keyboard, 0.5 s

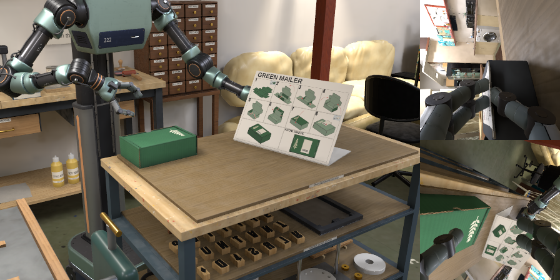R -283 445 1658, 72 58 36, 21 -69 69, 64, tips 0 -42 146, 12 40 146, -12 40 147. L 446 546 1951, 98 17 -7, -17 99 1, 0, tips 0 6 145, 12 -7 147, -12 -7 146. Base. Camera 636, 0 33 94, 100 0 0

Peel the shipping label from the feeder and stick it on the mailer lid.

L> a5 r2 s3
